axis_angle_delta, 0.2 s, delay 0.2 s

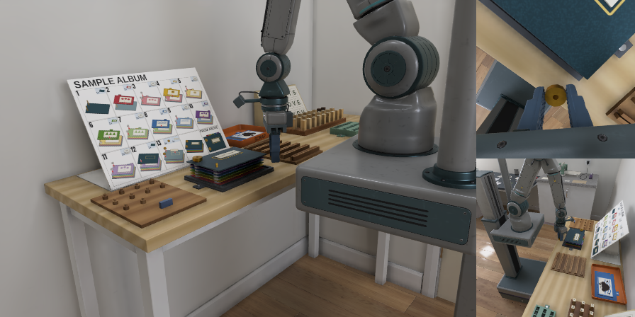R 355 1 54, 0 0 -100, 64 -77 1, 25. Base. Camera -169 797 338, 60 -74 -29, -78 -62 -4

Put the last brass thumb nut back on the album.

position: 1.3 2.6 3.6; rotation: 0.00 0.01 1.00 52.2; gripper: 1.5
